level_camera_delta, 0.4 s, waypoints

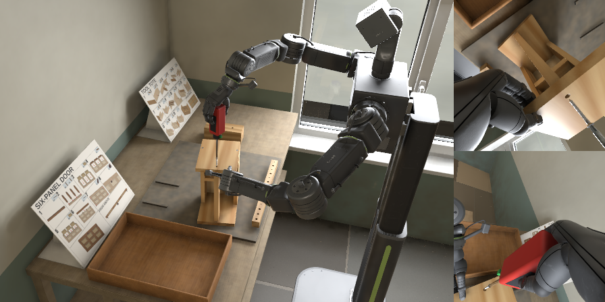R -17 816 1313, -1 100 -8, -83 -5 -55, 36, tips 4 16 103, 15 62 105, 4 66 105, -13 58 102, -24 60 92. L 27 1030 1303, 8 0 100, 0 -100 0, 9, tips 14 -27 104, 20 -49 106, 6 -49 105, -9 -36 47, -18 -35 42. Base. Camera 2134, 1 58 81, 100 -2 0

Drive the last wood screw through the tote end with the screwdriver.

R500502502500501500485t510546477i502471489m500482494r503493498l500500500 L501499501500500499491t508455467i492533479m497524484r500500500l501501501 B500500500
